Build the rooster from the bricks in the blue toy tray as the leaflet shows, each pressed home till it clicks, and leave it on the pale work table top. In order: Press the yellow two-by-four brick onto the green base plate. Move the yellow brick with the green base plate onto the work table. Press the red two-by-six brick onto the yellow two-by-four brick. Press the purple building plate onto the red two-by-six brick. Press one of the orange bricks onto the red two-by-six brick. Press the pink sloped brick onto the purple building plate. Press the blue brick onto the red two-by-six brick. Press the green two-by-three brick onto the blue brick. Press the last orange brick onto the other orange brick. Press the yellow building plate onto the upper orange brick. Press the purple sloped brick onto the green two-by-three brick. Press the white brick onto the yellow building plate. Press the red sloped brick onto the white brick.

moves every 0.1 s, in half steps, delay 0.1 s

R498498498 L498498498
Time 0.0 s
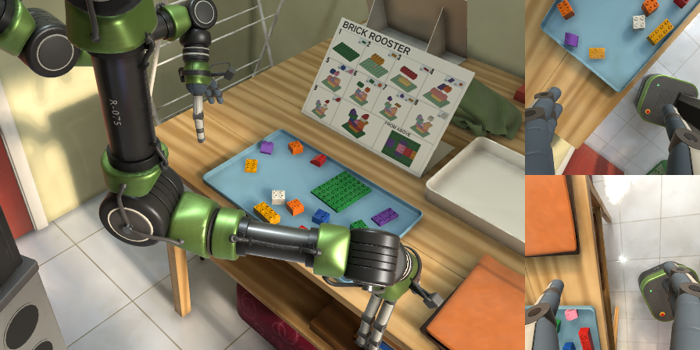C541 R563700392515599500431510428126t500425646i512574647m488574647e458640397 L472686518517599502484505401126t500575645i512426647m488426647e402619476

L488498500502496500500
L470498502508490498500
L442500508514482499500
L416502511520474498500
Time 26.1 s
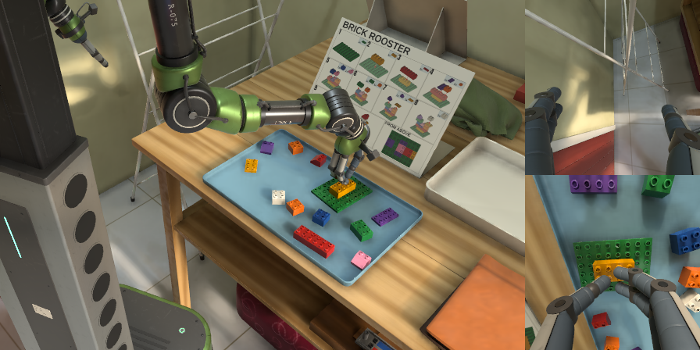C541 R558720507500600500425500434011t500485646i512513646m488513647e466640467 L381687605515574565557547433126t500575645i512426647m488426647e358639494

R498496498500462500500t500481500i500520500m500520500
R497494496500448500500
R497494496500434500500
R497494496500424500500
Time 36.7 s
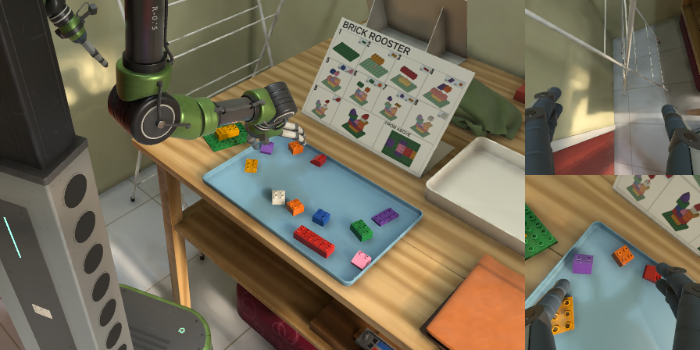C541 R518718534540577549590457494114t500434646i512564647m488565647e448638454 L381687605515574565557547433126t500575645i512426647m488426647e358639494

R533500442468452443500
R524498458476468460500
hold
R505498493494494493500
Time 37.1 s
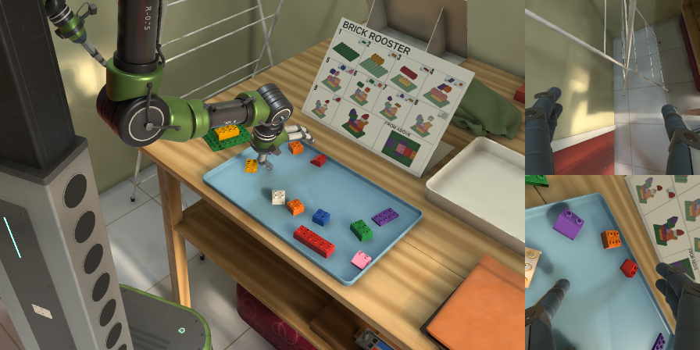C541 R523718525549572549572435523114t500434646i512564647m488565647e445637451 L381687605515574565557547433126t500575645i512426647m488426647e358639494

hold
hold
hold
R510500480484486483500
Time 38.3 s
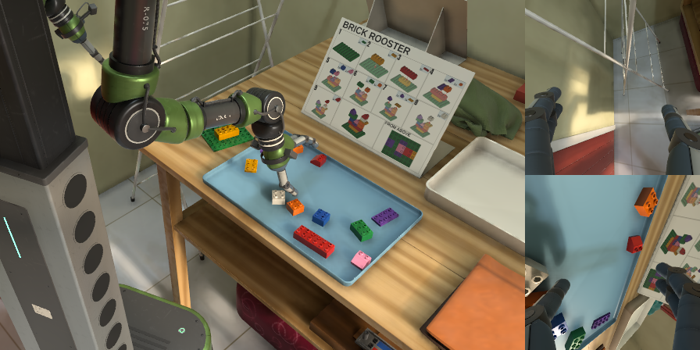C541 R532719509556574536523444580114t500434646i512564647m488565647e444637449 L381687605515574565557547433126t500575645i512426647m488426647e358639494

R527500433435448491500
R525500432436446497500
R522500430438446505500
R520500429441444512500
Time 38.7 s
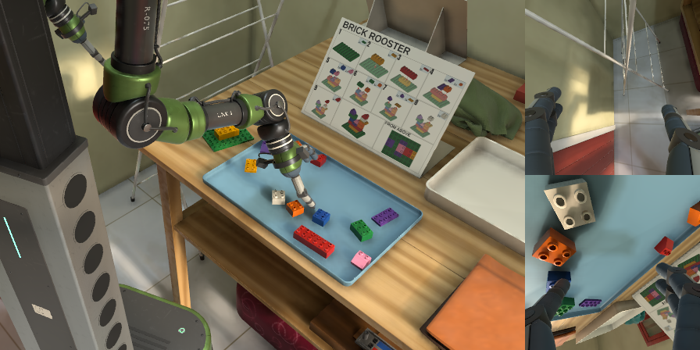C541 R536719498550583524493477597114t500434646i512564647m488565647e444637451 L381687605515574565557547433126t500575645i512426647m488426647e358639494

R519502425442442518500
R519502421448440525500
R516502419453440532500
R513502416461440539500
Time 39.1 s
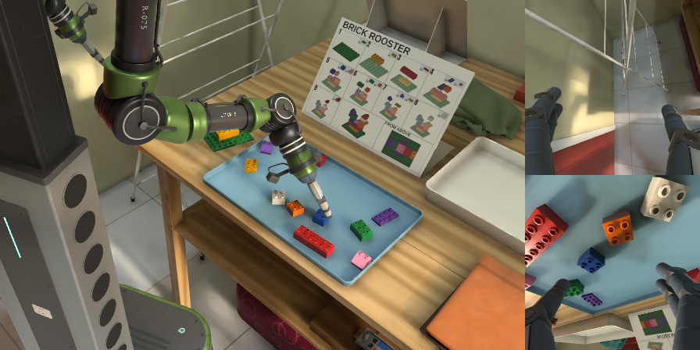C541 R539720485535593510461504592114t500434646i512564647m488565647e444638455 L381687605515574565557547433126t500575645i512426647m488426647e358639494

R508504417470442541500
R503504424479448539500
R497504433487456535500
R492506440491468526500
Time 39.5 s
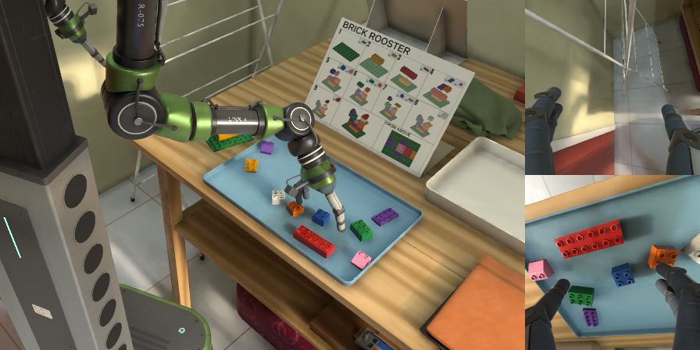C541 R540721472511599502433506574114t500434646i512564647m488565647e444638460 L381687605515574565557547433126t500575645i512426647m488426647e358639494

R484506444495480517500
R480510453498490509500
R478512464499496504500
R483510479
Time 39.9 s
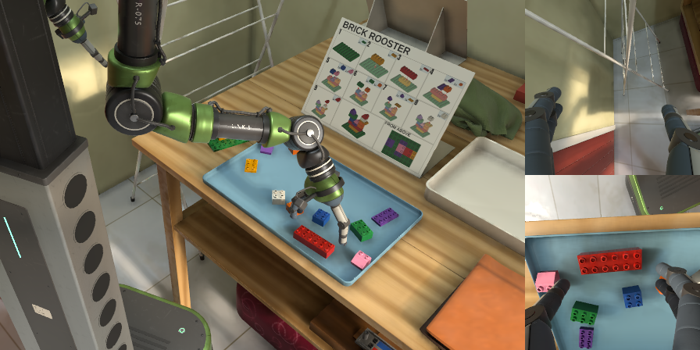C541 R537722464501600500424500565114t500434646i512564647m488565647e443638462 L381687605515574565557547433126t500575645i512426647m488426647e358639494

hold
hold
hold
hold
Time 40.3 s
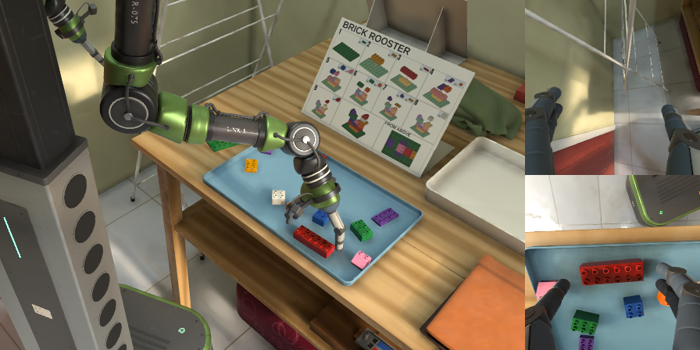C541 R536723462500600500424500565114t500434646i512564647m488565647e442638462 L381687605515574565557547433126t500575645i512426647m488426647e358639494

R499516496t500505500i500496500m500495500
R497532496
R497540496m500495500
R500534498t500504500i500496500m500495500
R500522498t500504500m500495500
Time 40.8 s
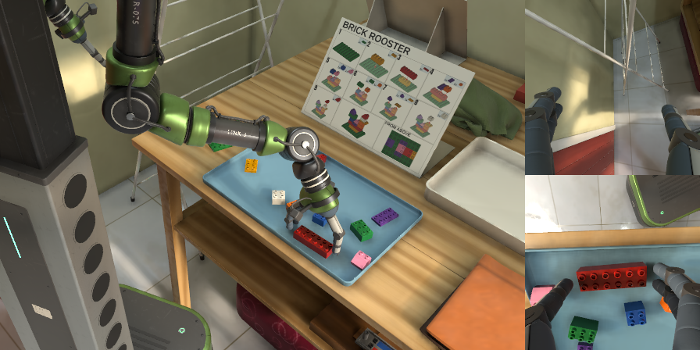C541 R535728462500600500424500565104t500439646i512561647m488560646e444638463 L381687605515574565557547433126t500575645i512426647m488426647e358639494

Rt500504500i500496500m500495500
Rt500504500i500496500m500495500
Rt500504500m500495500
Rt500504500i500496500m500495500
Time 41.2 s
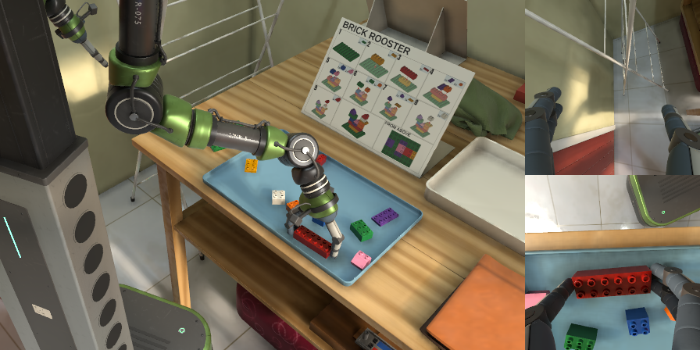C541 R535730462500600500424500565095t500443646i512556647m488555646e444638463 L381687605515574565557547433126t500575645i512426647m488426647e358639494

Rt500499500i500496500m500499500
hold
Rt500506500m500495500
Rt500521500i500489501m500485501
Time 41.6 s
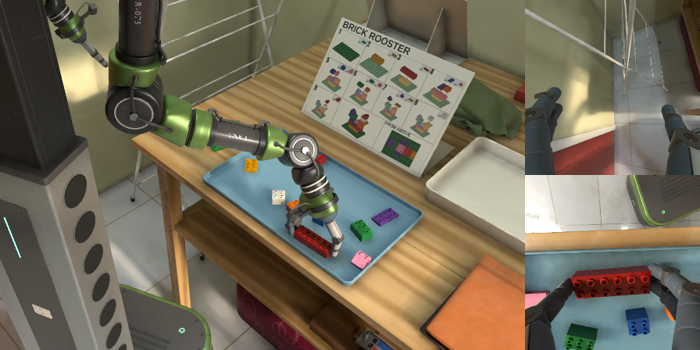C541 R535730462500600500424500565094t500442645i512553647m488554646e444638463 L381687605515574565557547433126t500575645i512426647m488426647e358639494

Rt500532498i500480500m500477500
Rt500534497i500476499m500473499
Rt500533496i500474498m500471498
R500496500
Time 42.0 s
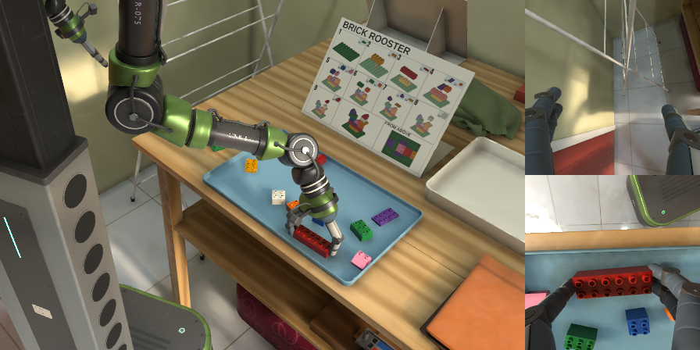C541 R535730462500600500424500565089t500447645i512554647m488553646e444638463 L381687605515574565557547433126t500575645i512426647m488426647e358639494

R500492500
R502482502
R507468507
R521458522
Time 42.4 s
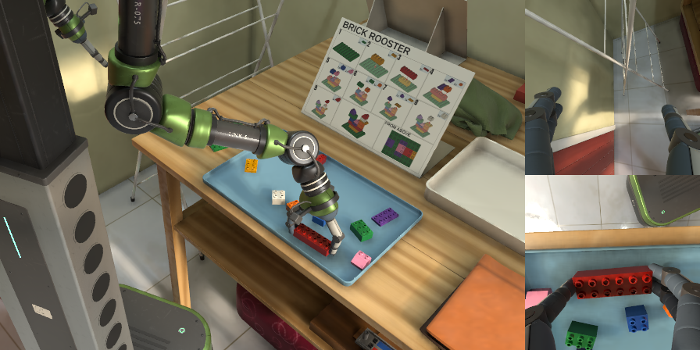C541 R536727462500600500424500565089t500447645i512554647m488553646e444638462 L381687605515574565557547433126t500575645i512426647m488426647e358639494

R536450546
R542454567501498494500
R536462576503494485500
R526472587507488472500
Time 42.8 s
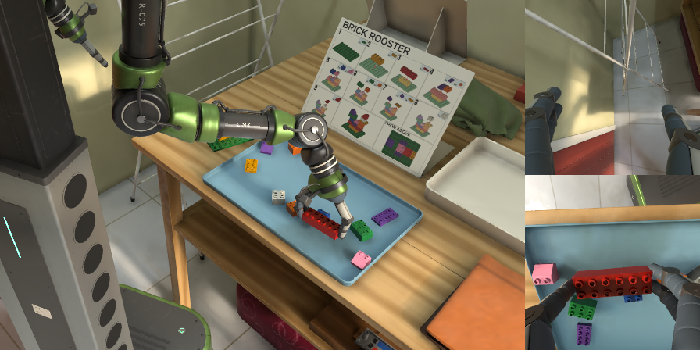C541 R542720471503600500423502564089t500447645i512554647m488553646e447639461 L381687605515574565557547433126t500575645i512426647m488426647e358639494

R516476599510480459500
R505480613514472450500
R493484626517466445500
R482488634521462445500
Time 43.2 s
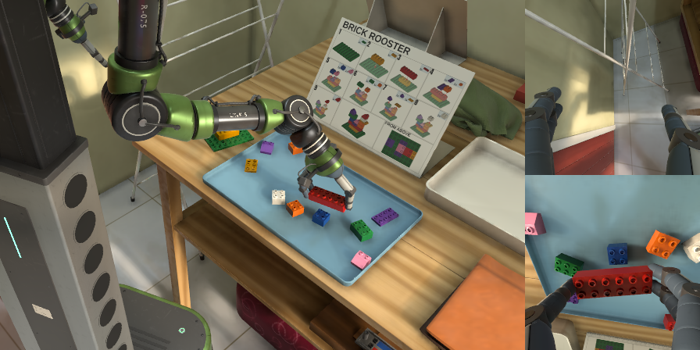C541 R545717489528596508418519554089t500447645i512554647m488553646e444638455 L381687605515574565557547433126t500575645i512426647m488426647e358639494

R471492637522458449500
R461496637524454456500
R452498634521450465500
R445500632515448474500
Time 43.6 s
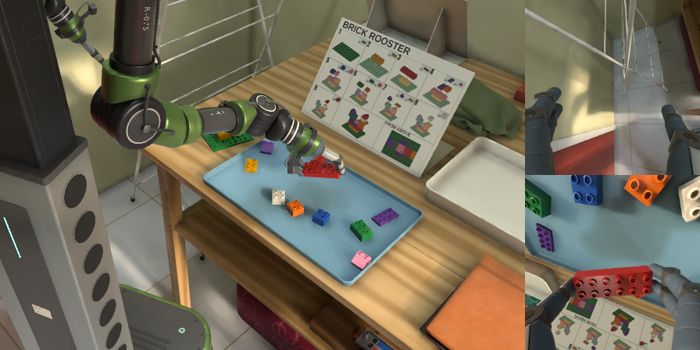C541 R540715512547584527415536537089t500447645i512554647m488553646e445637447 L381687605515574565557547433126t500575645i512426647m488426647e358639494

R436500627509448484500
R429500625500448492500
R424500620494450501500
R417502615484450509500
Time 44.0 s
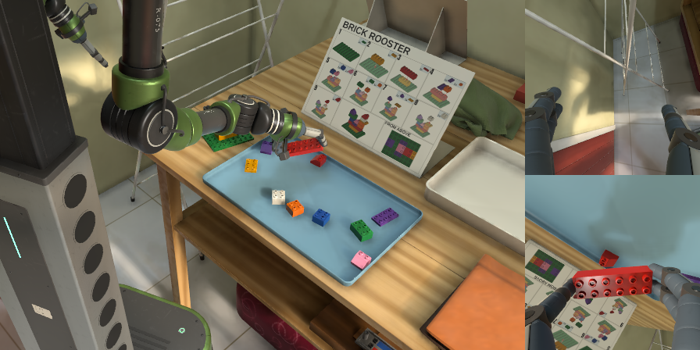C541 R529715533543580542410542512089t500447645i512554647m488553646e451637446 L381687605515574565557547433126t500575645i512426647m488426647e358639494

R412502610475452515500
R405502605468452521500
R398504598458456525500
R389506588453458528500
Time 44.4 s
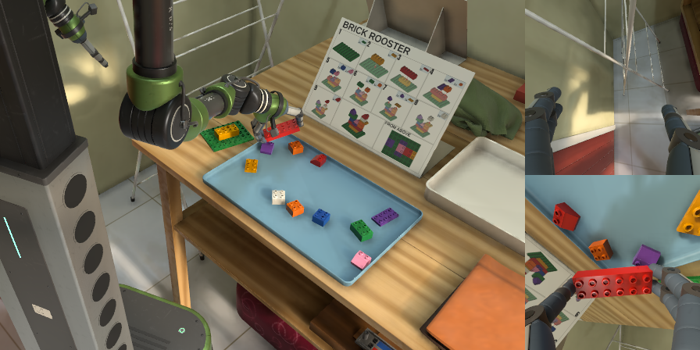C541 R514716551524590537407532482089t500447645i512554647m488553646e457639452 L381687605515574565557547433126t500575645i512426647m488426647e358639494

R383508577447460529500
R384510560448466527500
R392510542451472522500
R405510524462480516500
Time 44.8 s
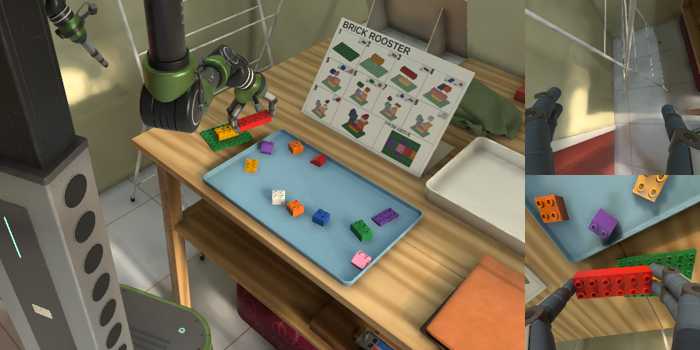C541 R495718562506599512410511458089t500447645i512554647m488553646e462640466 L381687605515574565557547433126t500575645i512426647m488426647e358639494

R416514509473486510500
R432518498
R450520494
R467518490
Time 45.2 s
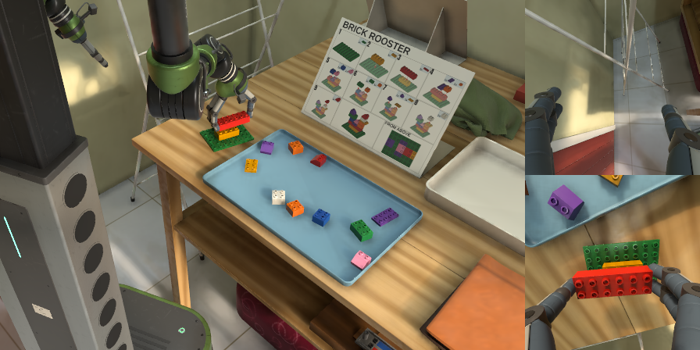C541 R482721563502600501412502452089t500447645i512554647m488553646e462640471 L381687605515574565557547433126t500575645i512426647m488426647e358639494

hold
hold
hold
hold
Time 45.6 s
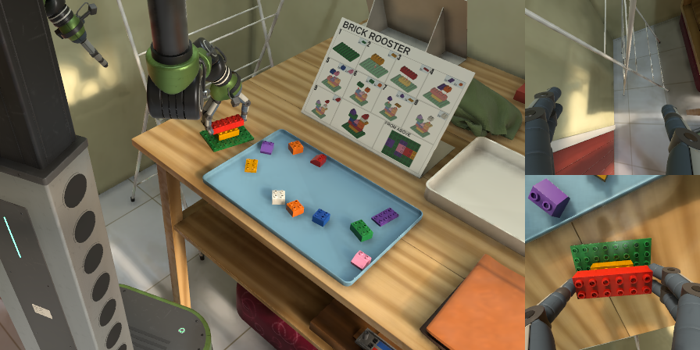C541 R480722562501600501412502452089t500447645i512554647m488553646e462640471 L381687605515574565557547433126t500575645i512426647m488426647e358639494

R502502498501500504500
R502506500501498506500
R502506500501498506500
R502506498
R502504498
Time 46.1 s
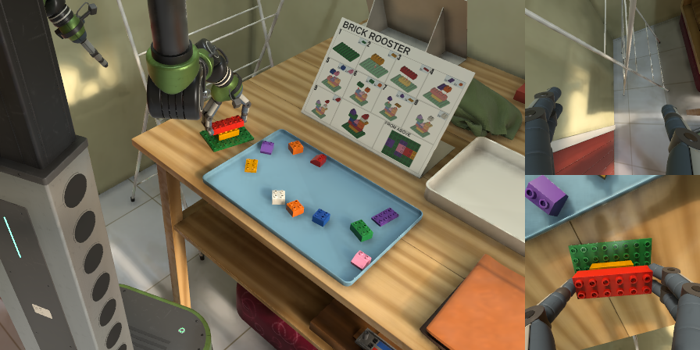C541 R480723562499600501413499451089t500447645i512554647m488553646e462640471 L381687605515574565557547433126t500575645i512426647m488426647e358639494

R500506498
hold
R500504498
hold
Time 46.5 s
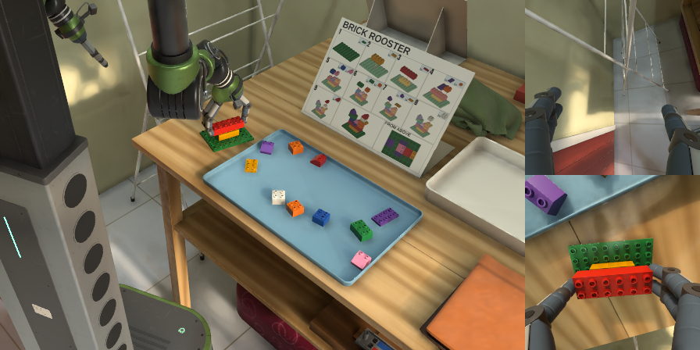C541 R481724562498600501413499451089t500447645i512554646m488553646e462640471 L381687605515574565557547433126t500575645i512426647m488426647e358639494

hold
R500516498502500498500
R497526496505500495500
R497530496
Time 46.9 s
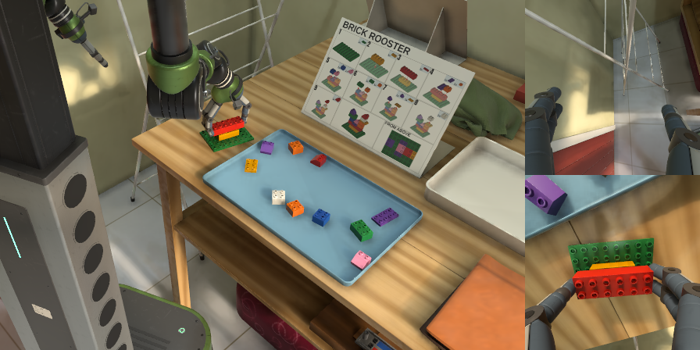C541 R481724562500600502413501451089t500448645i512554646m488554646e462640471 L381687605515574565557547433126t500575645i512426647m488426647e358639494

R499530496
R499528496500500498500
R500524498
R499514496
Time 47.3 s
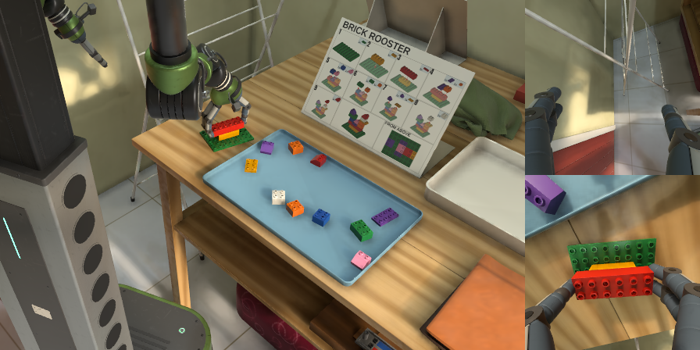C541 R480725562501600504413503451089t500447644i512553646m488553646e462640471 L381687605515574565558547433126t500575645i512426647m488426647e358639494

R499502496
R499500496
hold
hold
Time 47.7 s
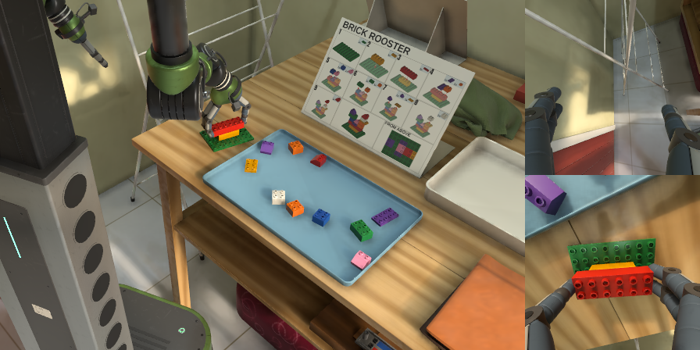C541 R480725562501600503413502451089t500447644i512553646m488553646e462640471 L381687605515574565557547433126t500575645i512426647m488426647e358640494

hold
R500514498
R500524498502500498500
R500530498
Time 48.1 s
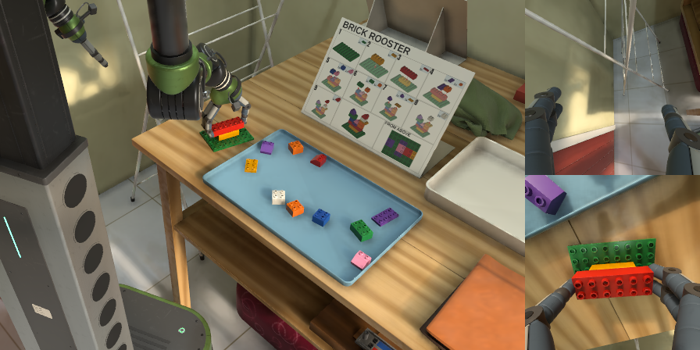C541 R480725562501600503413503451089t500447644i512554646m488553646e462640471 L381687605515574565557547433126t500575645i512426647m488426647e358639494

R500532498
hold
R499528496
R499512496
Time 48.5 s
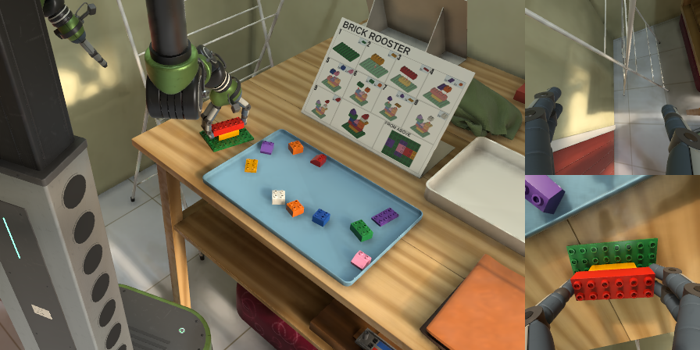C541 R480726563502600504413504451089t500447644i512554646m488553646e462640472 L381687605515574565558547433126t500575645i512426647m488426647e358639494

R499496496500500500500
R499494496
hold
hold
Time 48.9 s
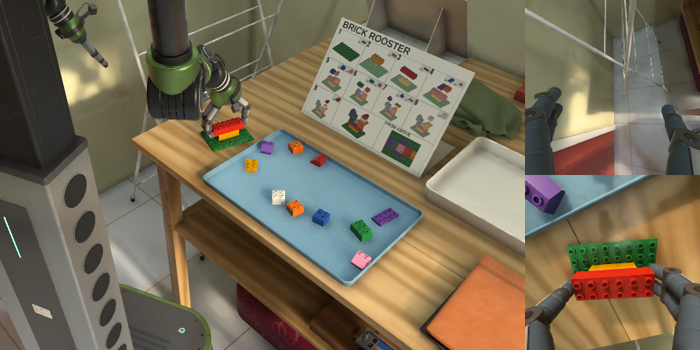C541 R480726562501600504413503451089t500447644i512554646m488553646e462640471 L381687605515574565557547433126t500575645i512426647m488426647e358640494

hold
hold
hold
hold
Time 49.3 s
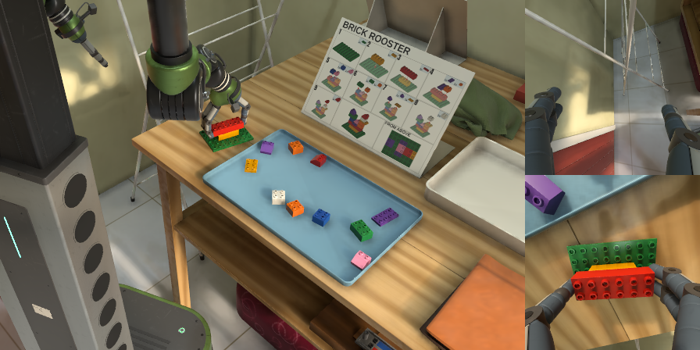C541 R480726562502600504413503451089t500447644i512554646m488553646e462640470 L381687605515574565557547433126t500575645i512426647m488426647e358640494

Rt500517500i500487501m500486501
Rt500501500i500499500m500500501
R500498498t500498500i500501500m500501500
Rt500497500i500502500m500502500
Rt500497500i500503500m500503500
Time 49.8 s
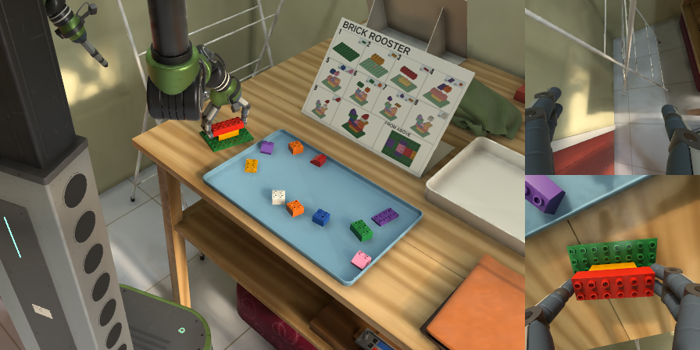C541 R480726562502600504413504451093t500445644i512556646m488556646e462640470 L381687605515574565557547433126t500575645i512426647m488426647e358639494

Rt500492500i500507500m500507500
Rt500491500i500507500m500507500
Rt500494501i500504501m500504500
hold
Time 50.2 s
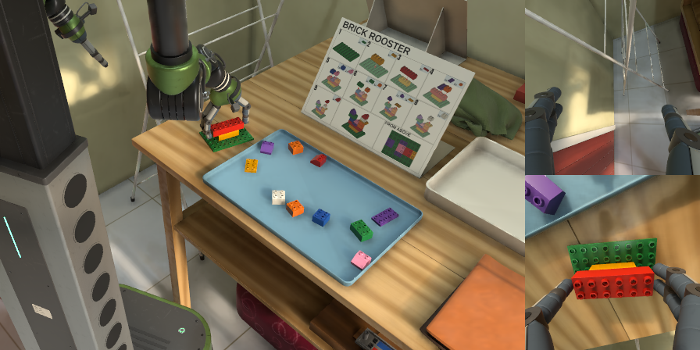C541 R480725562502600504413504451108t500437644i512562646m488562646e462640470 L381687605515574565557547433126t500575645i512426647m488426647e358639494

hold
R502498498
hold
R500494498
R500488498
R500478498
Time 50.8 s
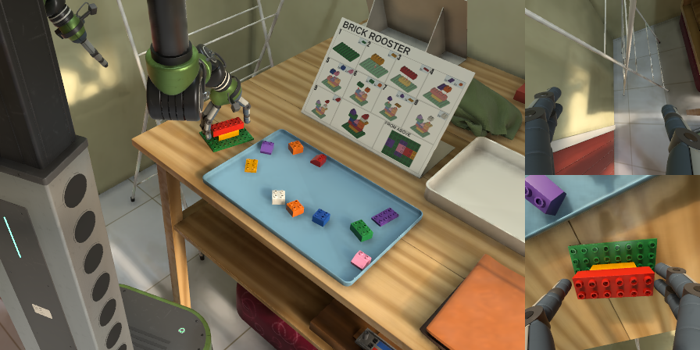C541 R480725562502600504413504451109t500436645i512562647m488562646e462640470 L381687605515574565557547433126t500575645i512426647m488426647e358639494

R500470498
R498462498
R498460498
R498466498
